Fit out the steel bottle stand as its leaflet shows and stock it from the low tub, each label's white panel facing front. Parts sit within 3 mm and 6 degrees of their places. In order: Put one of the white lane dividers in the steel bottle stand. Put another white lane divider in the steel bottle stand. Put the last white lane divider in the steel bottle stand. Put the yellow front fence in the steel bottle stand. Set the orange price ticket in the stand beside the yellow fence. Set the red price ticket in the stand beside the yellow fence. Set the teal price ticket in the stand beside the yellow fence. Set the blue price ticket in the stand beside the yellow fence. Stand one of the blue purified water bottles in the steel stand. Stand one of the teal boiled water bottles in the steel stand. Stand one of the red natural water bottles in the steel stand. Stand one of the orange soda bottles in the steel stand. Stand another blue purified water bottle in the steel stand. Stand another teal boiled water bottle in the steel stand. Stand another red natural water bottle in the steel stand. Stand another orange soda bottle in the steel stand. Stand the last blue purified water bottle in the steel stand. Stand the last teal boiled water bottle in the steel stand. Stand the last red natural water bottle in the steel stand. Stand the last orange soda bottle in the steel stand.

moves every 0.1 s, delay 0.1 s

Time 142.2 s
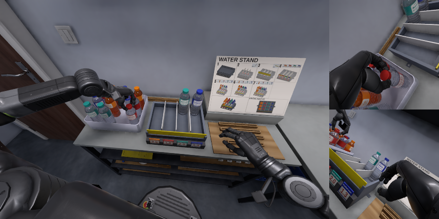C548 R562612309471571564472430565016t515531624i524562626m506562626r490540566l479539560e635571208 L455605352500600500446500416022t515472624i524436625m506435625r490460563l479460557e376556289 E519545

L501491501l500500498
L501482501500501499500i497516495r500500497l500499498
L501474500
L500464500500502500500r500499497l500499498
L502458500
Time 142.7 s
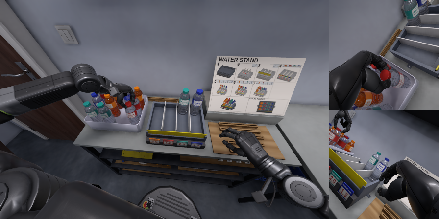C548 R562612309471571564472430565016t515531624i524562626m506562626r490540566l479539560e635571208 L455598352500600500445500417022t515472624i524436625m507435625r490460559l479460554e376555289 E519545

L507454499500503500500
Re500500501 L513455499500503500500r500499498l500499498e508489515
L521460500500503500500
L528466503500503500500
L537476506500504500500r499499499
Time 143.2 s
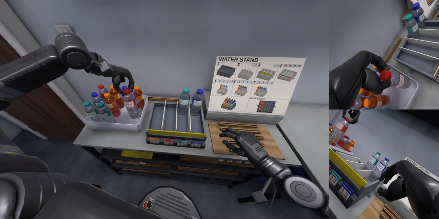C548 R562612308471571564472430565016t515531624i524562626m506562626r490540566l479539560e635570209 L462576352500600500440500420022t515472624i524436626m507435625r490459556l478458551e381550297 E519545

L544482510500504500500
L549489514500503500500
L551493517500503500500
L552496519500503500500
L552496520501503500500
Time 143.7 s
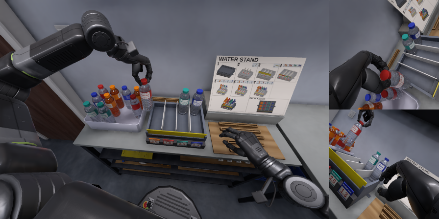C548 R562612308471571564472430565016t515531624i524562626m506562626r490540566l479539560e635570208 L486571359500600499435499424022t515472624i524436626m507435625r490458556l478458551e399544316 E519545

L548499518501503500500e541491526
L542503516e536495521
L534508514501502499500e529499516
L526514511e521505511
L518520508e515507508
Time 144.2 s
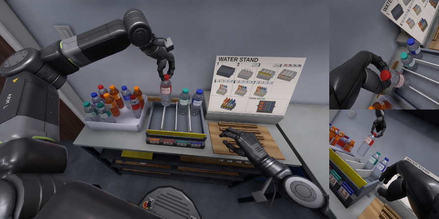C548 R562612308471571564472430565016t515531624i524562626m506562626r490540566l479539560e635570208 L505574367500600500433499426022t515472624i524436626m507435625r490458556l478458551e416542326 E519545

L511524505500501500500e508510505
L504525503e503512503
L500524501e499511501
L498521500e497510500
L499516500e498508500
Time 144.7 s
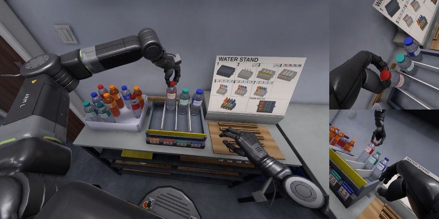C548 R562612308471571564472430565016t515531624i524562626m506562626r490540566l479539560e635570208 L509588369500600499432499427022t515472624i524436626m507435625r490458556l478458551e418548327 E519545

L499510500e499504500
L500506499
hold
hold
hold
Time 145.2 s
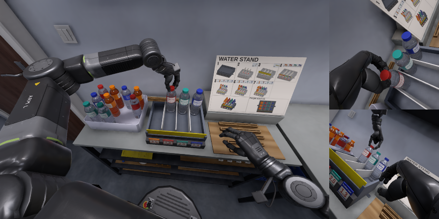C548 R562612308471571564472430565016t515531624i524562626m506562626r490540566l479539560e635570208 L509591369500600500432500427022t515472624i524436626m507435625r490458556l478458551e418549327 E519545

hold
hold
L498497499
L498497498
hold
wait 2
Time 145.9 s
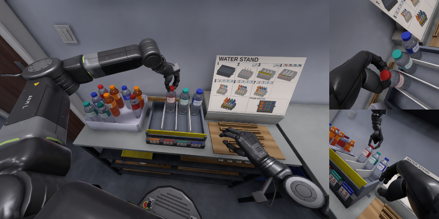C548 R562612308471571564472430565016t515531624i524562626m506562626r490540566l479539560e635570208 L509591369500600500432500427022t515472624i524436626m507435625r490458556l478458551e417549327 E519545

L500499500
L500500500
L500501499
L500501499
L500501499
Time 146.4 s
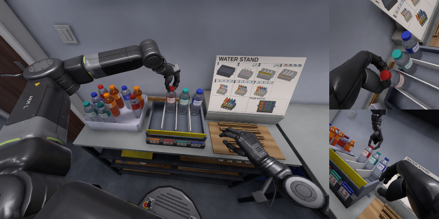C548 R562612308471571564472430565016t515531624i524562626m506562626r490540566l479539560e635570208 L509592369500600500432500427022t515472624i524436626m507435625r490458556l478458551e417549327 E519545

L500501500
L499501499
L499502499t501477492i498512496m499512495r500499500
L498501498t500492498i499504499m499504499
L498499497t500501500i500499500m500499500r500501500
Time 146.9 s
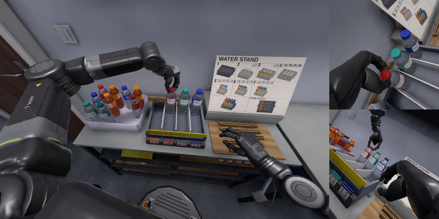C548 R562612308471571564472430565016t515531624i524562626m506562626r490540566l479539560e635570208 L509593369500600500432500427023t515473624i524436626m506434626r490457556l478458551e417550327 E519545

Li500498500r500501500
Lt501501500i500498500m501498500
Lt500502500i500498500m500498500
Lt500504500i500495500m500495500r500500501l500501501
Lm500496499r500502503
Lt500502500m500497499r500501506l501502505
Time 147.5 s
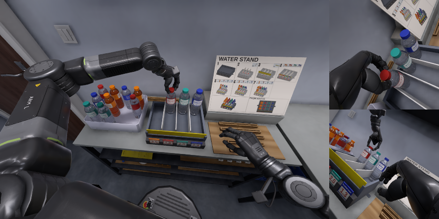C548 R562612308471571564472430565016t515531624i524562626m506562626r490540566l479539560e635570208 L509593369500600500432500427033t515477624i524430626m507428626r490459557l478459552e417550327 E519545

Lm499500500r500501504l501501503
Li499500499r500500503l501502504
Lt500499500m500501500r500499504l501502503
Li500501500m500501500r500500504
Ll500500502
